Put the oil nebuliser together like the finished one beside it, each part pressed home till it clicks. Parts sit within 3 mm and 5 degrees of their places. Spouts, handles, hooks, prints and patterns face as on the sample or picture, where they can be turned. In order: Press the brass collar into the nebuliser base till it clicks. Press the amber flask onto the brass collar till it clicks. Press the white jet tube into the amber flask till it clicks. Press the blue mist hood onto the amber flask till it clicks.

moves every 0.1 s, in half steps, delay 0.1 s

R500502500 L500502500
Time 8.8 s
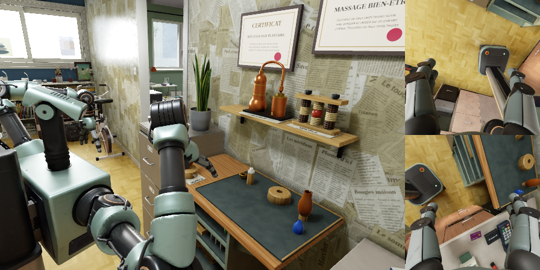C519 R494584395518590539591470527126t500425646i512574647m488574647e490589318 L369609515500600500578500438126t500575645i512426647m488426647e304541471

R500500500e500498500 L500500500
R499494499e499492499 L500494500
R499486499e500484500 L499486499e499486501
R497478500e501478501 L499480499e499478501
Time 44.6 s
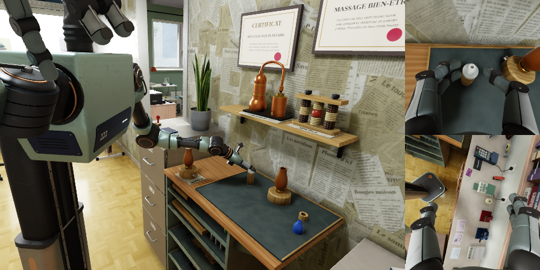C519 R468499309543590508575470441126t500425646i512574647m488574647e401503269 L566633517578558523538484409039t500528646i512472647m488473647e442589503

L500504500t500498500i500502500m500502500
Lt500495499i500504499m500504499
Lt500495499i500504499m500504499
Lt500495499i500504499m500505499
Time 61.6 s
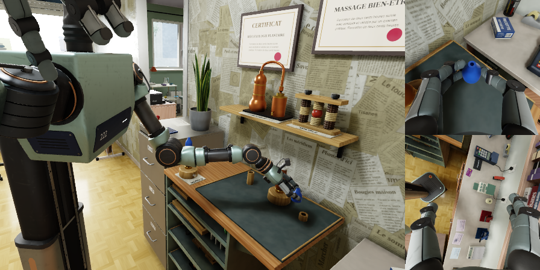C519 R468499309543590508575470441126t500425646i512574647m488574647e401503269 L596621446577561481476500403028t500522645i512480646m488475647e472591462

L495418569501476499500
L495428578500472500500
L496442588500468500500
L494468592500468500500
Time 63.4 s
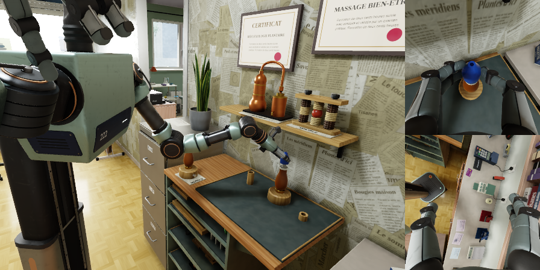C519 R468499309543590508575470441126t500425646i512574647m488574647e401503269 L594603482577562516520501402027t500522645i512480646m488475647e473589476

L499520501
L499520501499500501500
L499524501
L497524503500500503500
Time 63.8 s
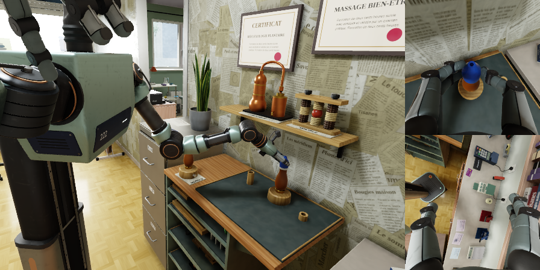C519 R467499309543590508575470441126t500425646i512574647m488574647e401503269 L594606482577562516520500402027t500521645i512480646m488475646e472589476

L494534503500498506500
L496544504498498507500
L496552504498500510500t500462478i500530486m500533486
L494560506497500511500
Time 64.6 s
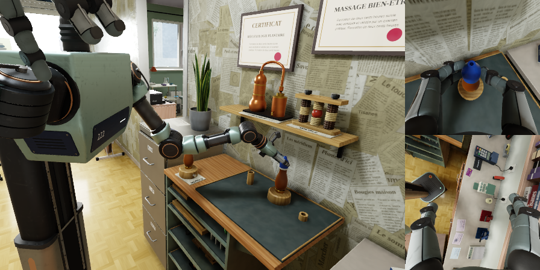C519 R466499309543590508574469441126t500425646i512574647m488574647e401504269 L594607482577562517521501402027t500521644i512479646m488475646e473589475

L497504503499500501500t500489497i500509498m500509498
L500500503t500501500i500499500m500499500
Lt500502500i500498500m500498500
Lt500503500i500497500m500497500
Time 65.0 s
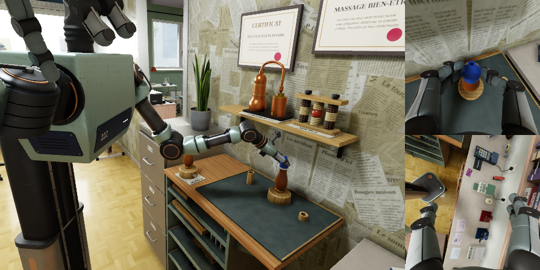C519 R468499309543590507575470441126t500425646i512574647m488574647e400503269 L594607482577562516521500402032t500524645i512478646m488473647e472589475

Lt500503500i500496500m500496500
Lt500506500i500493500
Lm500499500
hold
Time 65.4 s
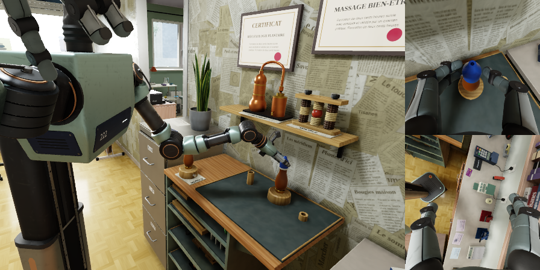C519 R468499309543590508575470441126t500425646i512574647m488574647e400503269 L594607482577562516521500402042t500529645i512472647m488470647e472589475

L497498500t500505500i500495500m500497500
L492488500t500511500i500489500m500490500
L483476497
L469462494i500493500
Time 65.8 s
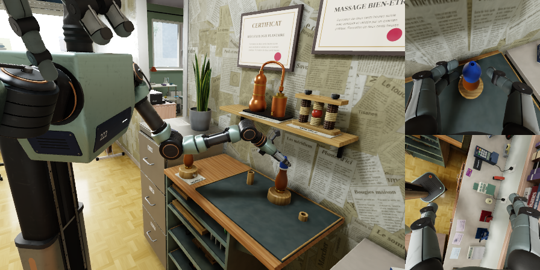C519 R468499309543590508575470441126t500425646i512574647m488574647e400503269 L592604482577562516521500402059t500539645i512463647m488463647e471590476

L453454492
L435458488
L424468485
L422476486
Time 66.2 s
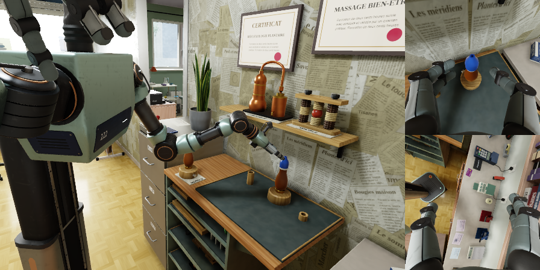C519 R468499309543590508575470441126t500425646i512574647m488574647e400503269 L579595479577562516521500402064t500541645i512460647m488460647e463593477

L432484488
L449492491
L468496492
L483498497
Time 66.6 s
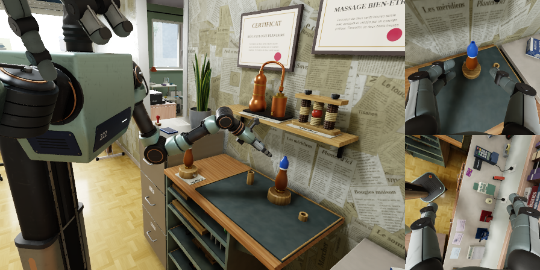C519 R467499309543590508575470441126t500425646i512574647m488574647e400503269 L568592477577562516521500402064t500541645i512460647m488460647e456596478

hold
hold
hold
hold
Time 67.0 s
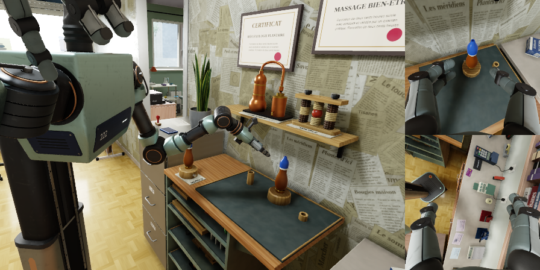C519 R468499309543590508575470441126t500425646i512574647m488574647e401503269 L567592477577562516521500402064t500541645i512460647m488460647e455596478

hold
hold
hold
hold
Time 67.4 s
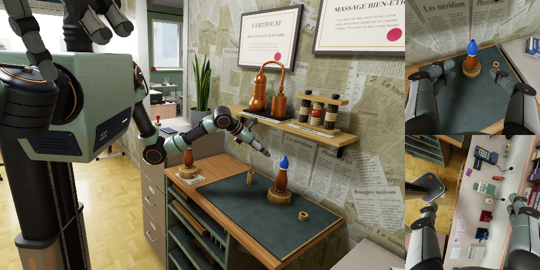C519 R468499309543590508575470441126t500425646i512574647m488574647e401503269 L567592477577562516521500402064t500541645i512460647m488460647e455596478

hold
hold
hold
hold
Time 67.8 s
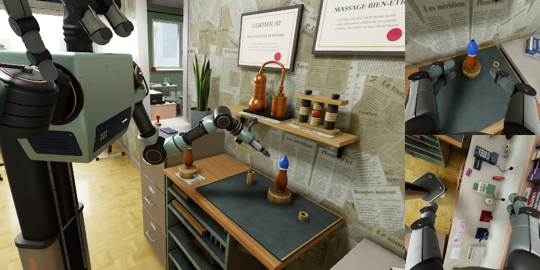C519 R468499309543590508575470441126t500425646i512574647m488574647e401503269 L567592477577562516521500402064t500541645i512460647m488460647e455596478

done
